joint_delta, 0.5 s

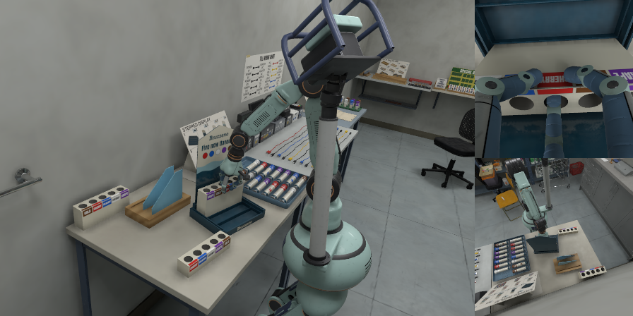R joints -10 3 133 -13 27 -22, 361 43 133, 19 -5 -98, 73 68 11, 25, tips 0 -24 147, 22 9 147, -12 7 149. Torso joints 278. Base. Camera -245 1163 853, 41 -81 -41, -86 -49 11

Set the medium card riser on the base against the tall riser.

R501480494511523490504t500502500i498501500m492505498 B500500500
